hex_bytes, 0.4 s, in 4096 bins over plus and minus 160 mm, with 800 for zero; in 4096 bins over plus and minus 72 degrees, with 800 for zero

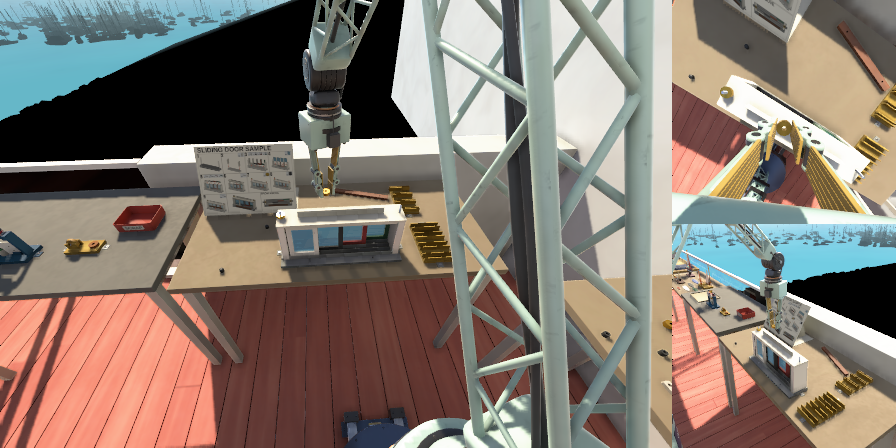R -34 492 685, -2 100 0, 88 1 47, 28. Base. Camera 783, 0 69 72, 100 0 0

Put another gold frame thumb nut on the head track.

5F8BD47B57FA802633FF7800800800
